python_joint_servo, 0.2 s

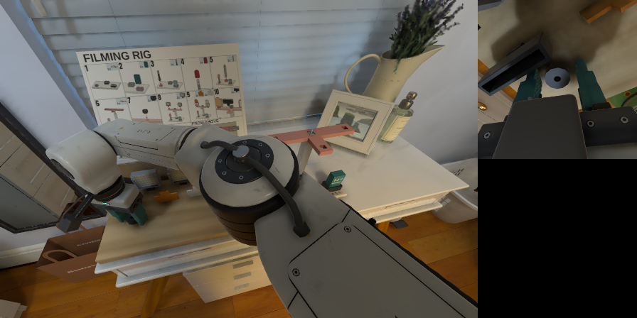R joints -26 85 -103 42 -83 78 -107, 747 500 800, 0 0 -100, -9 -100 0, 47. Torso joints 329. Base. Head 4 44. Camera 524 201 1254, 71 5 -70, 7 -100 0
arm.servo_j([-0.449, 1.488, -1.802, 0.727, -1.454, 1.357, -1.875])
arm.gripper.move(0.047)
torso.move(0.329)
base.move(0.000, 0.000, 0.000)
head.move(0.067, 0.772)

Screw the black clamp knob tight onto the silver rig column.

arm.gripper.move(0.018)
head.move(0.068, 0.772)
